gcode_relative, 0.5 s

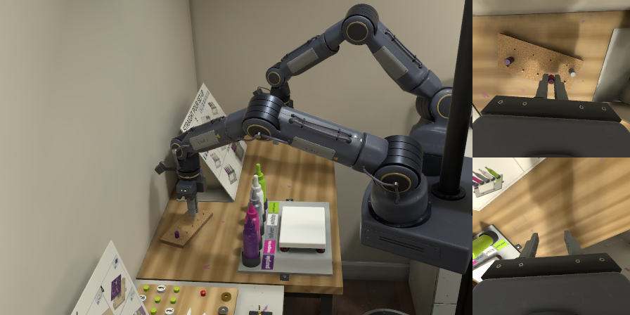R 542 -100 141, -1 0 -100, 0 -100 0, 52. L 634 290 49, 0 0 -100, 31 -95 0, 12. Base. Camera -229 1335 951, 49 -73 -48, -85 -53 -6

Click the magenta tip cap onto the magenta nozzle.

T2 G91 G1 X-85.5 Y8.8 Z63.4 A0.0 B0.0 C0.0 S0.0
